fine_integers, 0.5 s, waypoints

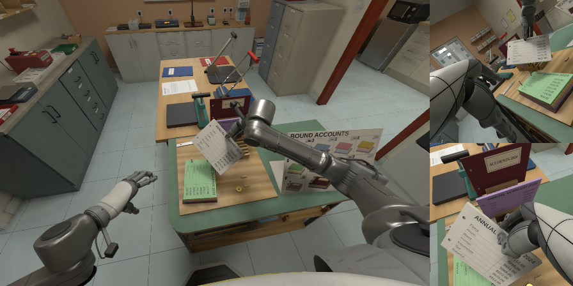R 604 -146 1087, 1 62 -78, 75 -52 -40, 0, tips 21 62 124, 27 78 137, 7 76 138, -11 76 132. L 415 181 1063, 39 -23 -89, -76 46 -45, 104, tips 9 10 133, 25 -112 135, 6 -113 135, -11 -113 131. Base. Head -10 48. Camera 132 -13 1603, 66 -12 -74, -17 -98 0
60391,-14592,108750,-22887,-10291,-3780,0,2145,6242,12359,2689,7829,13727,655,7560,13753,-1141,7627,13215,41525,18133,106324,-14013,24829,-5930,10370,877,992,13309,2488,-11242,13486,650,-11260,13530,-1133,-11321,13130,0,0,0,-1740,8371

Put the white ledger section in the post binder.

55247,-10341,104726,-20751,-4599,-3275,0,2630,8174,10799,2522,6430,13452,629,6551,13454,-1150,6748,12897,41511,18130,106331,-14008,24823,-5914,10370,877,991,13309,2488,-11242,13486,650,-11260,13530,-1133,-11321,13130,-2,-5,1,-1764,8366
